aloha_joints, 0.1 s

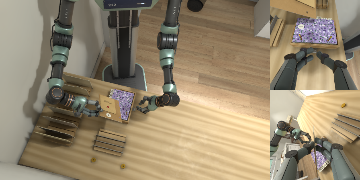R joints 13 20 80 77 -82 68, 537 -183 215, 22 83 -52, 38 -56 -74, 0, tips 0 -7 144, 12 5 146, -12 6 146. L joints 23 -6 57 31 -93 -19, 483 45 89, -21 -58 -79, -94 34 0, 7, tips 0 12 145, 12 -12 147, -12 -11 147. Torso joints 887. Base. Camera 909 -94 1245, -42 9 -90, 12 99 5
[0.407, -0.109, 0.998, 0.533, -1.617, -0.329, 0.05, 0.000, 0.012, 0.145, 0.012, -0.012, 0.147, -0.012, -0.011, 0.147, 0.225, 0.347, 1.389, 1.350, -1.426, 1.182, 0.00, 0.000, -0.007, 0.144, 0.012, 0.005, 0.146, -0.012, 0.006, 0.146, 0.887, 0.000, 0.000, 0.000]

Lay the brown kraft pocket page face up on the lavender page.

[0.408, -0.109, 0.996, 0.533, -1.616, -0.329, 0.05, 0.000, 0.012, 0.145, 0.012, -0.012, 0.147, -0.012, -0.011, 0.146, 0.117, 0.343, 1.414, 1.428, -1.349, 1.331, 0.00, 0.000, 0.014, 0.132, 0.012, -0.012, 0.137, -0.012, -0.010, 0.138, 0.887, 0.000, 0.000, 0.000]
